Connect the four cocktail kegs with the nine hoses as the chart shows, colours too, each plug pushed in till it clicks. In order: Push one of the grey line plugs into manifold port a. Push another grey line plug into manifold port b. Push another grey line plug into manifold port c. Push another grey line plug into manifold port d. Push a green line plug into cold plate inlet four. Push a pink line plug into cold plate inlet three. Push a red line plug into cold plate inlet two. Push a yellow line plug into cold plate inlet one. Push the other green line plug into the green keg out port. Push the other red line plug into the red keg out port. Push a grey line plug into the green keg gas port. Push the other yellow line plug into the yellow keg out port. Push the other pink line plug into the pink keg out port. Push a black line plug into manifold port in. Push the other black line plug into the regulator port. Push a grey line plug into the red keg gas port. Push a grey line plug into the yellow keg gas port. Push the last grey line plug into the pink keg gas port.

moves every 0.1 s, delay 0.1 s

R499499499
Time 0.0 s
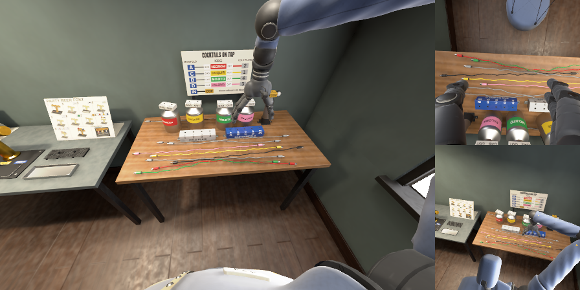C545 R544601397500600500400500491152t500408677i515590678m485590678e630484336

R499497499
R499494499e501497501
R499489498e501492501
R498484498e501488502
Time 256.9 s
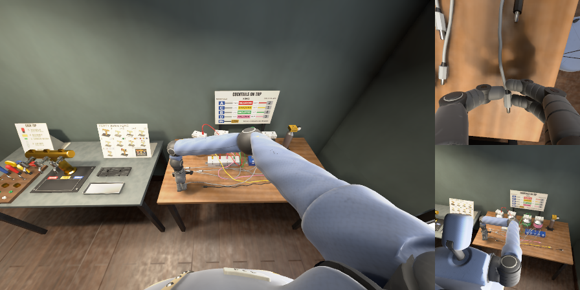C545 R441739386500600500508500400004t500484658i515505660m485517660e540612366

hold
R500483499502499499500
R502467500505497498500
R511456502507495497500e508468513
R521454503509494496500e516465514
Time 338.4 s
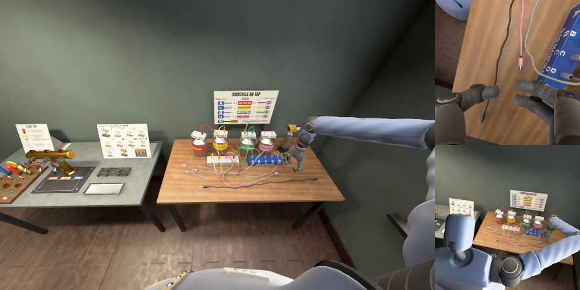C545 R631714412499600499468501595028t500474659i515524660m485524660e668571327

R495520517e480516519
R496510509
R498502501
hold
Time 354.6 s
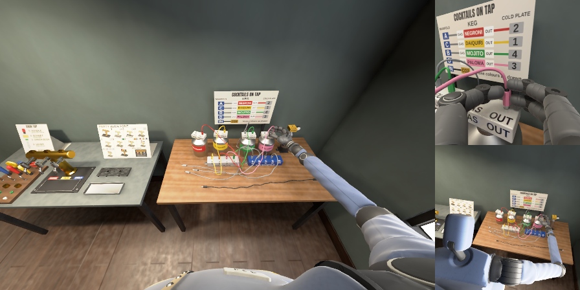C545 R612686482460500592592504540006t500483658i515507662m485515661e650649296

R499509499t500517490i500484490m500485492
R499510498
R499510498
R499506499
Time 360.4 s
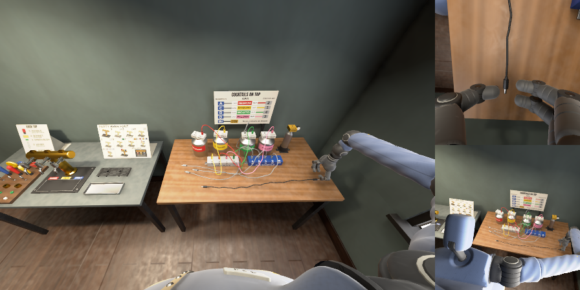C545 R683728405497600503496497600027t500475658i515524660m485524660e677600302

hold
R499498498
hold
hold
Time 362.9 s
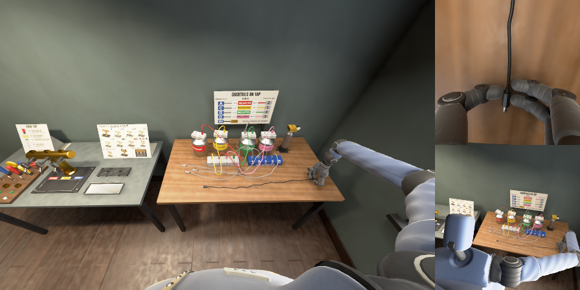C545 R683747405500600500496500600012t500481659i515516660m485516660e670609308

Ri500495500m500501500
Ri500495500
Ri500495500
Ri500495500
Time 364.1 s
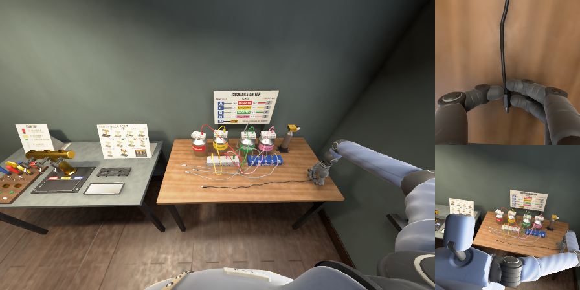C545 R683747405500600500496500600006t500483658i515506659m485516660e670609308

R499490498
R499483499t500514492i500488493m500487494
R498477499t500511494i500491495m500489495
R499480498t500512494i500490495
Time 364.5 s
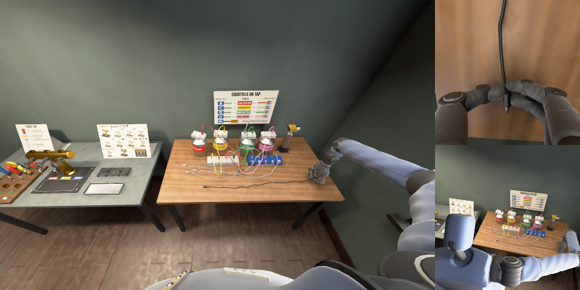C545 R683744404500600500496500600005t500484658i515506660m485516660e672607307

R499489499t500514492i500489493m500487494
Rt500515491i500487492m500485493
Rt500516491
Ri500486492
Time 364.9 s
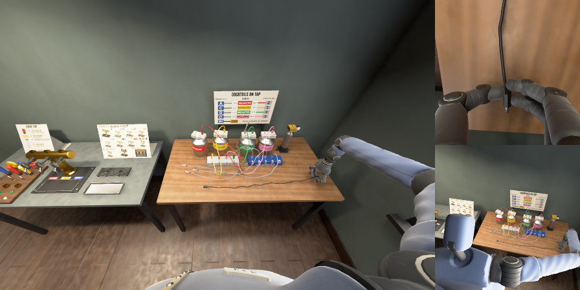C545 R683740404500600500496500600005t500484658i515506660m485516660e673605306

hold
hold
R499484498504503504500
R499471498508506507500
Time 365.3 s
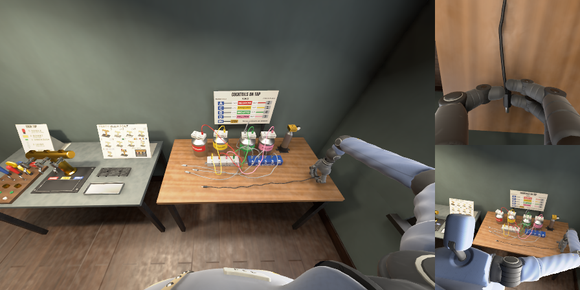C545 R682739404499600500497500600004t500484658i515506661m485516660e673605306

R498466500510509510500
R493470505511509512500
R489476511511509513500
R485483515510509514500e505499487
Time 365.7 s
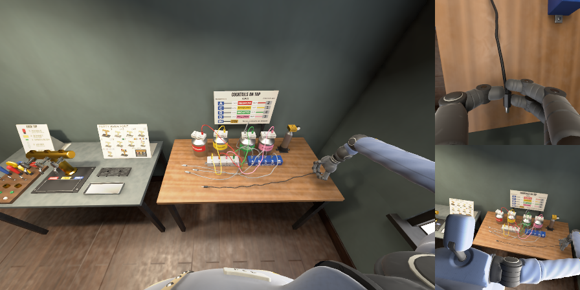C544 R680727407486598515510486598004t500484658i515505661m485516660e682599294

R482489516510509515500e503503491
R482492516510509515500
R483492516510508515500
R483492515509508516500
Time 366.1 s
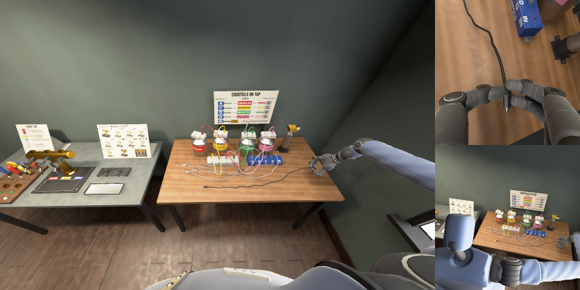C545 R673723415470590531527477593004t500484658i515505661m485516660e684599288

R482493515509508517500
R482494515509507517500
R482493515508507516500
R481493515508507517500
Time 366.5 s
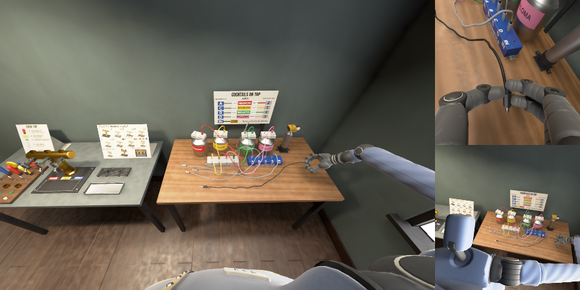C544 R666720422455578543542475588004t500484658i515505661m485516660e684604285

R480493515508507517500
R480494515508506517500
R480493516508506517500
R479494516508506517500
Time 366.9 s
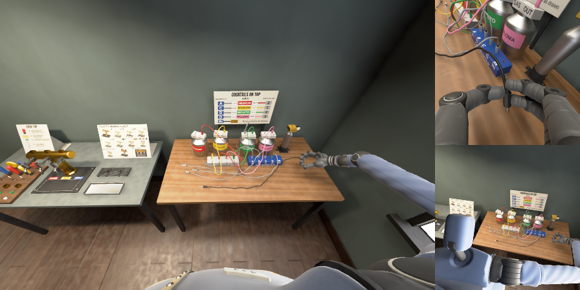C545 R658718429443561555556479580004t500484658i515505661m485516660e681612282

R479493516507506517500
R477493517507506517500
R476494517507507517500
R475494517507507518500
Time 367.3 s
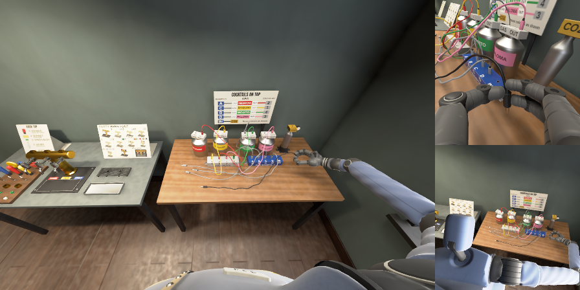C545 R648714438435537567568488572004t500484658i515505661m485516660e675625282

R473498517507506518500
R471503518507505517500
R468510517506505516500
R467516515505505515500
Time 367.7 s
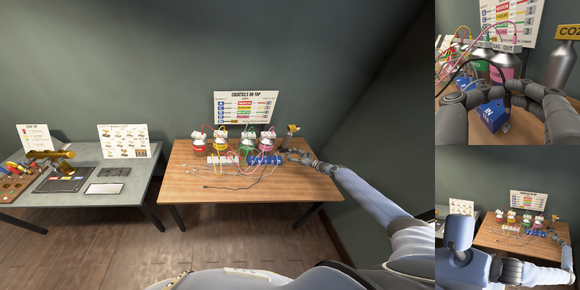C544 R636714446434514574575501566004t500484658i515505661m485516660e663641284

R470515510504503510500e469525516
R477510507e481512513
R488503503
R494500500t500513493i500489493m500486494
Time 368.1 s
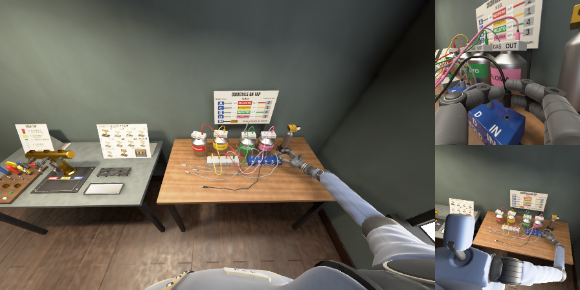C545 R626720451436503577577507564004t500484658i515505661m485516660e652652288

Rt500512494i500490494m500488495
hold
hold
hold
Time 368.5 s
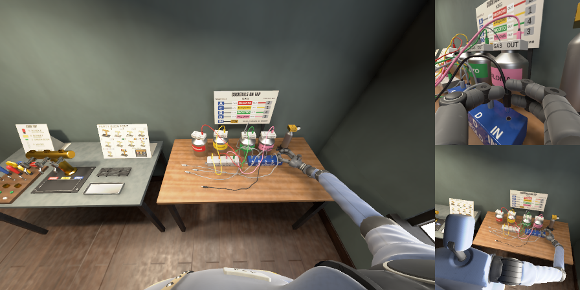C545 R625720451436503577577507564005t500484658i515505661m485516661e651653288

hold
R501502498
R502505498500501499500
R501506499
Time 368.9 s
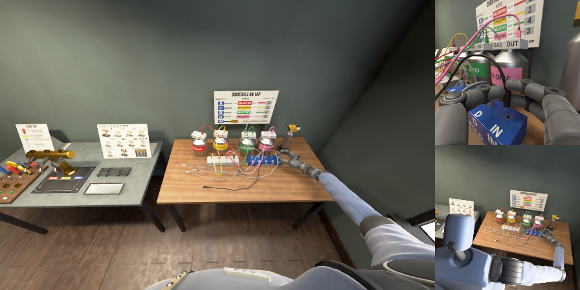C545 R626721451436503577577507564005t500484658i515505661m485516661e651653289

R500504499
R499504499
R499505498
R499505498
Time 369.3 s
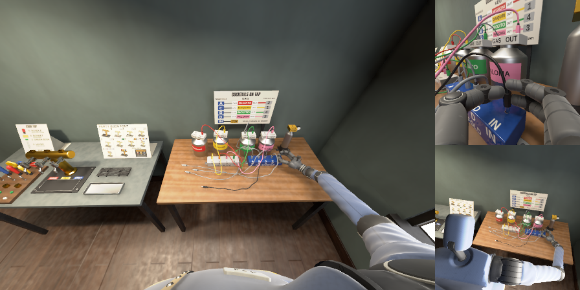C545 R626725451437504577577507563005t500484658i515505661m485516661e649653290

R499505499
R499507499499500500500t500514492i500488492m500486493
R499509498t500516491i500487492
R499509498t500517490i500486491m500484492
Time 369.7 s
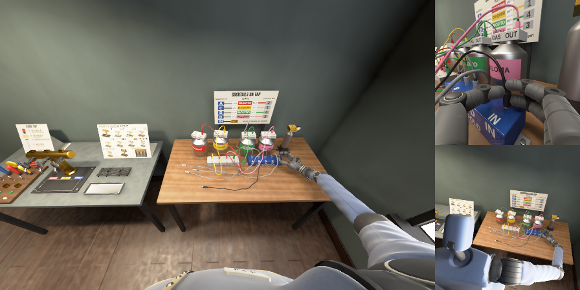C544 R626727451437504577577507563004t500484659i515505661m485515661e648654292

R499510498
R499508498
hold
R499502498
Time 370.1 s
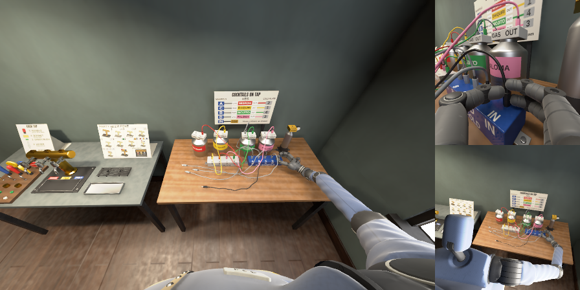C544 R627728452437504577577507563004t500484658i515505661m485515661e647654295

R499498498
R499497498
hold
hold
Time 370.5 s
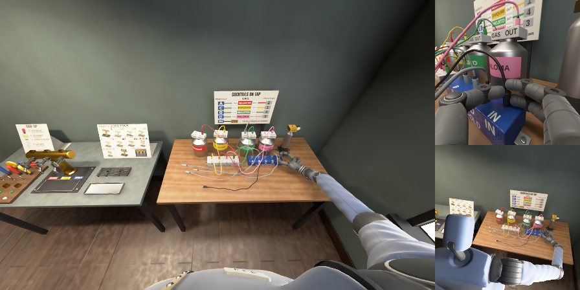C545 R626728451437504577577507563004t500484658i515505661m485515661e647654293

R499498498t500515491i500489492m500486492
R500498497t500505496i500501496m500495496
Rt500495499i500515499m500505498
R501497496t500491501m500508499
R507495489t500490501i500516499m500509499
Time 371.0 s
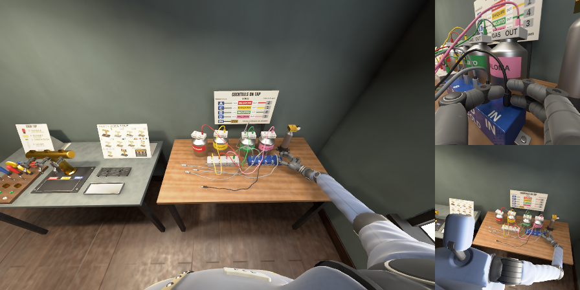C545 R626728451437504577577507563008t500483658i515510660m485517661e647654292

R514492480t500493501i500510501
R521490471t500498499i500505500m500502500
R526489464t500500499
R530488460t500501500
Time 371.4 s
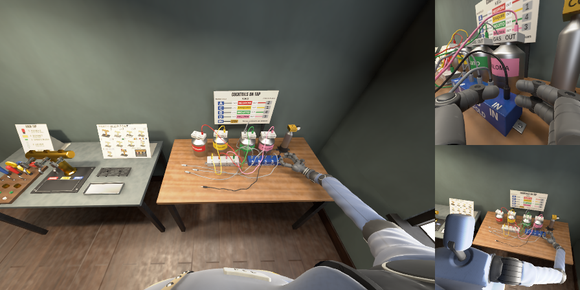C545 R631726445437505577578507563028t500474659i515524660m485525660e653653283

R531486459
R528477462
R524466467e525481468
R518455475501499500500
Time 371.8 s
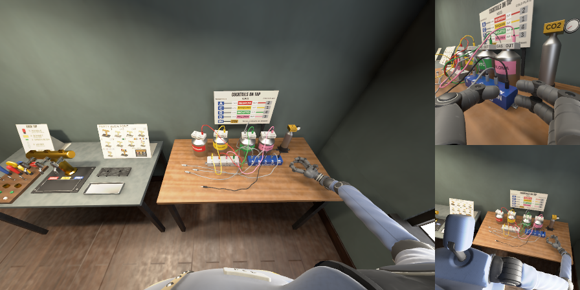C544 R646720427437505578578507562027t500474659i515524660m485524660e663649266

R510449482503497499500
R498448486508490493500
R485452488513483486500
R471466488516479483500
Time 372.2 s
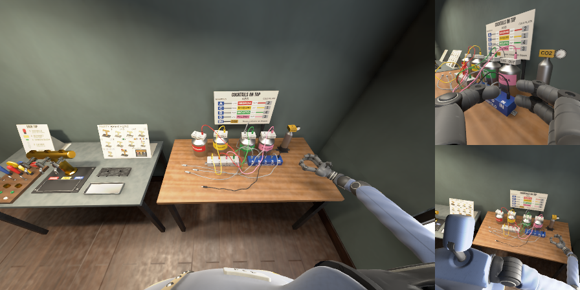C544 R651700418433504574574500567027t500475659i515524660m485524660e674637256

R459482487517478483500
R457494488517479485500
R460500489517481487500e500486537
R462503490517481488500e494492539
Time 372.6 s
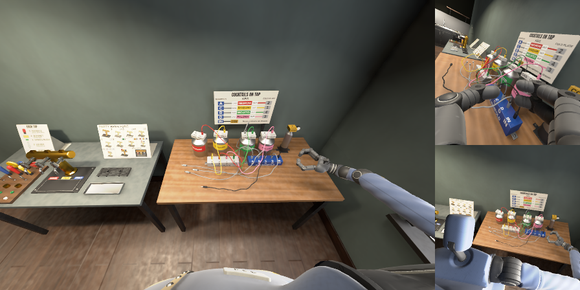C544 R637691414417507556551470580027t500475659i515524660m485524660e682622265

R463503491516482489500e493492541
R464503492515483489500e494489542
R463504490516482489500e492488543
R461504489517481490500e489489545
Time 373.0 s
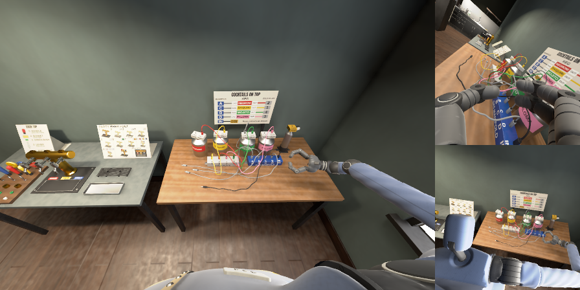C544 R619693409406511533520441578027t500475659i515524660m485524660e680619278

R459504488518481490500e489488544
R456503487520480490500e489484542
R453503486521480489500
R450504485522480489500
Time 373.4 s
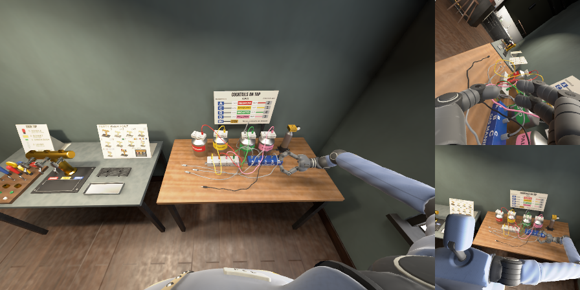C545 R605696404403518514495423563027t500475659i515524660m485524660e677614292

R448504483523480489500
R446504481523482488500
R447504480523484488500
R448504480523487488500
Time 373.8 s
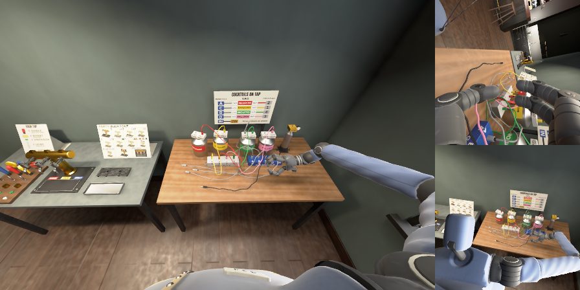C545 R580699395406534493466409524027t500475659i515524660m485524660e675607301

R447504481523488487500
R447504481524490486500
R446504483524491485500e498497506
R445506483524491484500e496499508
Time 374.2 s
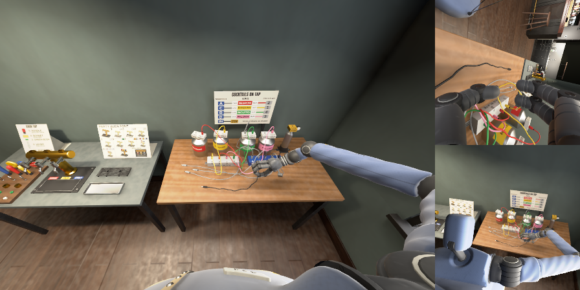C545 R558702387416553492448416484027t500475659i515524660m485524660e676606302

R445506485524491483500e490506513
R446506487524490482500e485509519
R447507489523489481500e476511529
R447508492521488479500
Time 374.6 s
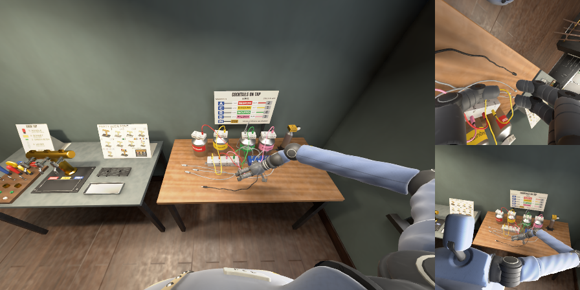C545 R535706381432573504436443449027t500475659i515524660m485524660e671607309

R448508496518487478500
R452508500514485478500
R455509502511485479500
R458509504507485481500e436503555
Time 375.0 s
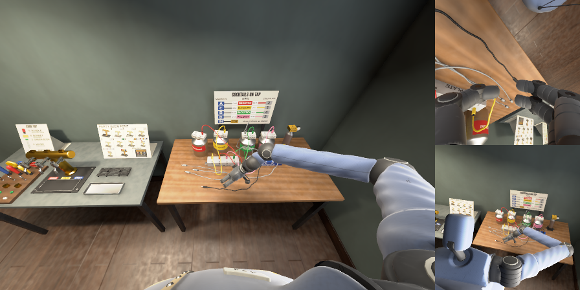C545 R514710380455588515438480424027t500475659i515524660m485524660e653614328

R461510506504484482500
R463510508503484482500
R463513508500483483500
R462514508498482483500
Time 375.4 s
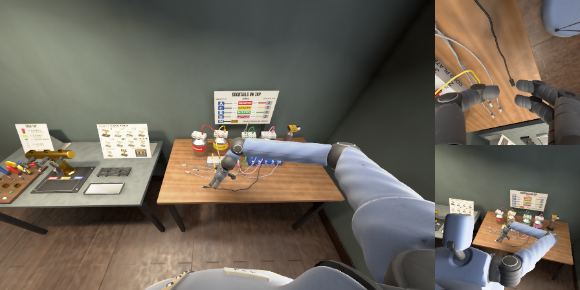C545 R498715382475596515456502410027t500475659i515524660m485524660e625615349

R465521507496482484500e420484539
R469529506493481485500e421482533
R480529505493484489500e438488521
R491526502495490494500e461491512
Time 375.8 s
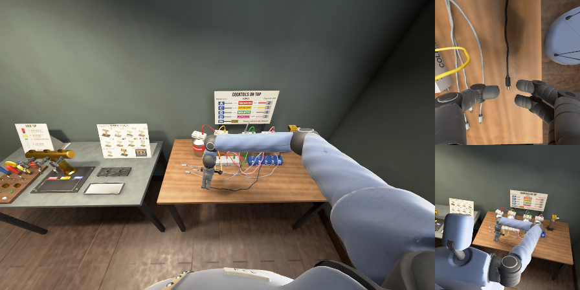C545 R484725385494600505485504401027t500475659i515524660m485524660e592610365

R499516500498496497500e481493506
R500506499e492498502
R500500499500500500500e498501500
Re499501500
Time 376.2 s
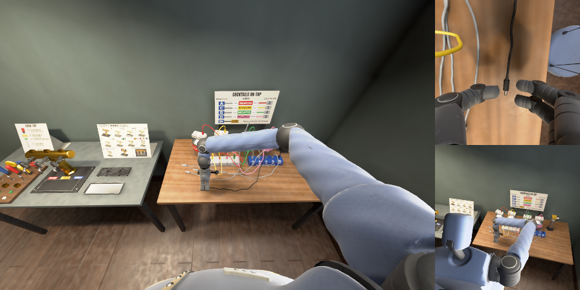C545 R483733386500600500494500400027t500475659i515524660m485524660e582607368

hold
hold
hold
hold
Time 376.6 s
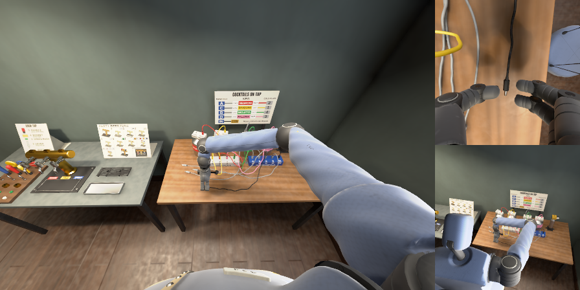C545 R482733386500600500494500400027t500475659i515524660m485524660e581607368

hold
hold
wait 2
R500510499
R502521499500501500500
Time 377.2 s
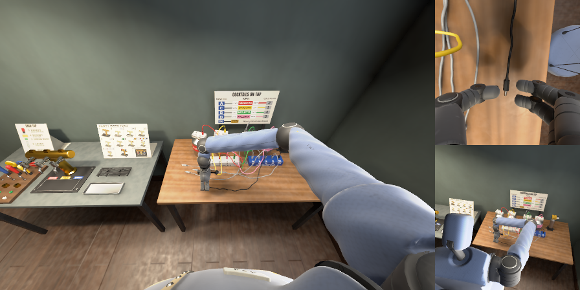C545 R482734386500600500494500400027t500475659i515524660m485524660e582607368

R502525499
R501523500501502500500
R500519499
R500513499
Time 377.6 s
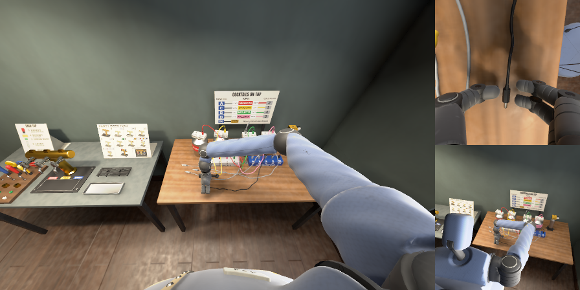C545 R483745386500600500492500400027t500475659i515524660m485524660e580613366

R499506499
hold
Ri500500501
Rm500500501
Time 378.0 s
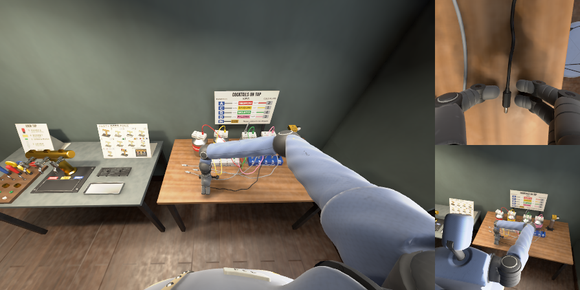C545 R483747386500600500492500400027t500475658i515524659m485524659e580615366

Rt500499501
Rm500501501
hold
Ri500500502m500501502
Rt500503501i500496501m500497501
Rt500504501m500496501
Rt500505500i500495500m500495500
Rt500504500i500495500m500495500
Rt500503500i500495500m500495500
Ri500496500m500496500
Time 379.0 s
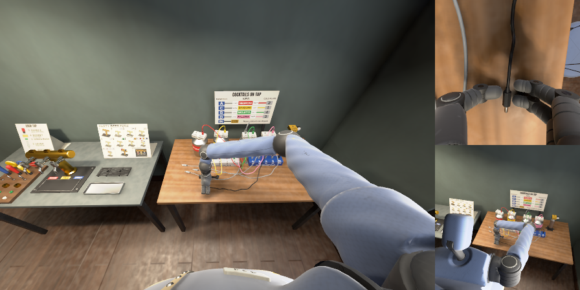C545 R483747386500600500492500400018t500479658i515519660m485519660e580615366

Rt500503500i500496500m500496500
Rt500503500i500496500m500496500
Rt500499501i500496501m500501501
R500501498i500496501
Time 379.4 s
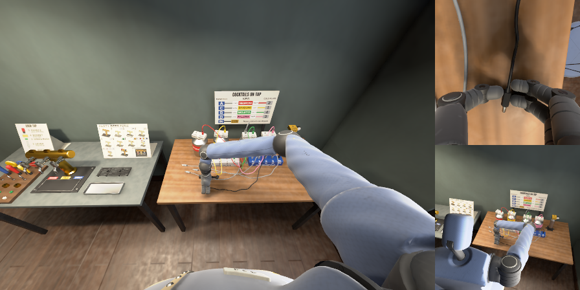C545 R483747386500600500492500400011t500482658i515515659m485515660e580615366

Rt500498500i500496500
Ri500495500
Ri500495500
hold
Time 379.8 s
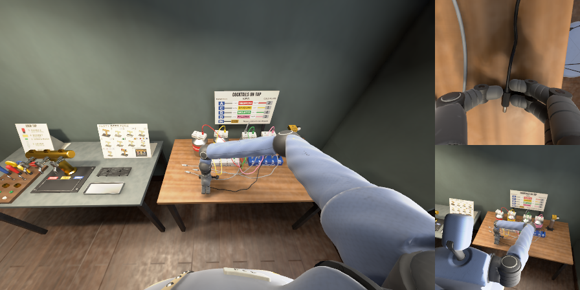C545 R483747386500600500492500400011t500480658i515512660m485516660e580615366

Ri500495500
Ri500495500
hold
Ri500495500
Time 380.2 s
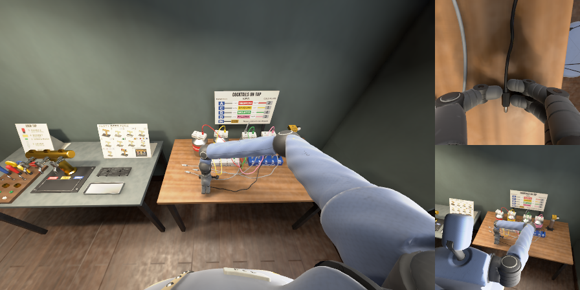C545 R483747386500600500492500400010t500479658i515508660m485516660e580615366

Rt500505499i500498499m500498499
Rt500511495i500493496m500493497
Rt500517491i500489493m500488494
Rt500517490i500487492m500487493
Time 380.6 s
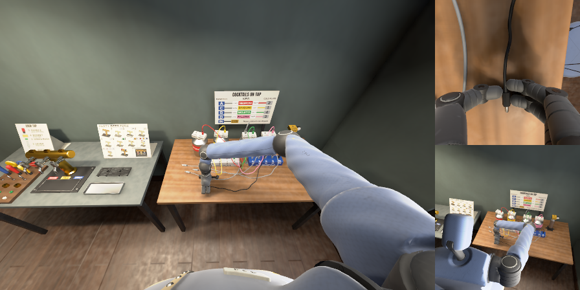C545 R483747386500600500492500400008t500481658i515507660m485516660e580615366

R500500499t500516491m500487494
R500495499
R500488499i500487493
R499481499t500513493i500489494m500489495
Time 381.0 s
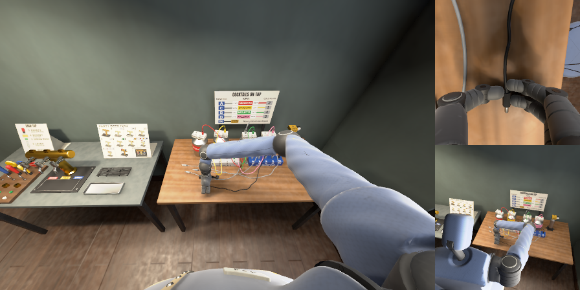C545 R483746386500600500492500400006t500483657i515507659m485515659e580614366

R499478499t500511495i500490495m500490496
R499485499t500512494i500489494m500489495
R499494499t500514492i500487493m500488494
Rt500516491i500486492m500486493
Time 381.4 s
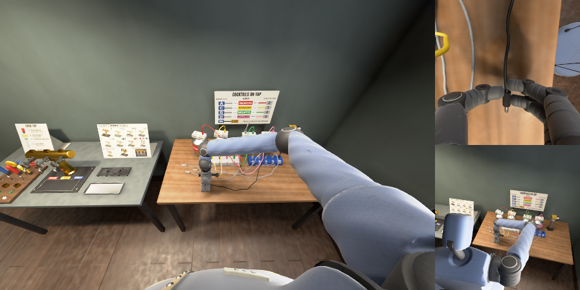C545 R483740386500600500492500400006t500483658i515507660m485515660e582611367

hold
Rt500517491i500485492
hold
hold
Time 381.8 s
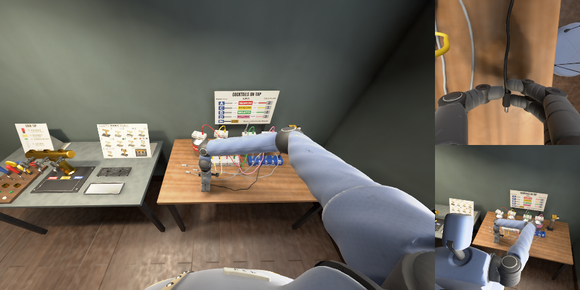C545 R483739386500600500492500400005t500483658i515507660m485515660e582611367

hold
R500484497501499499500
R503468496502497498500
R510457495502495497500t500517490i500485490m500485492e511472508
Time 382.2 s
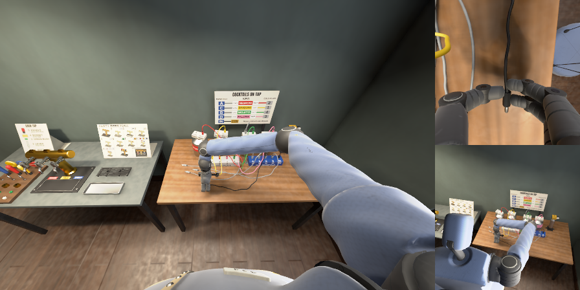C545 R483737385500600501492501400005t500483658i515506661m485515660e582610367

R519454494503494497500e518470507
R528456495504494497500e525469505
R535459495504493496500
R539462497504493496500
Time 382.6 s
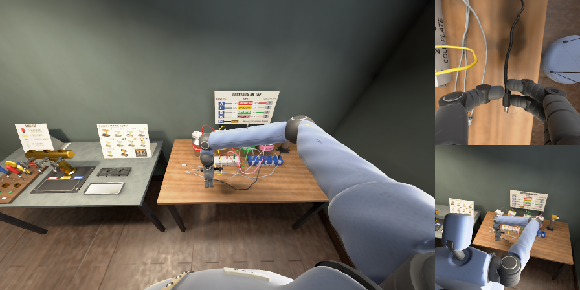C545 R492719384503600506501506400005t500484658i515506661m485515660e591597370

R541466498505493496500e535471497
R543469500506492496500e533459498
R543471502507492496500e533459496
R544473504507492496500e537468491
